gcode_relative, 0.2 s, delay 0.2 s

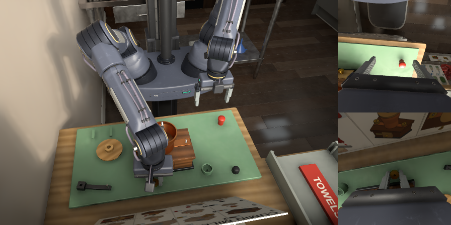R 603 -137 28, 0 0 -100, -11 -99 0, 24. L 350 114 104, 0 0 -100, 1 100 0, 105. Base. Camera 977 -151 758, -67 11 -74, 17 99 0

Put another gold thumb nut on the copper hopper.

T1 G91 G1 X1.0 Y7.7 Z29.9 A-0.2 B-0.2 C1.5 S0.2
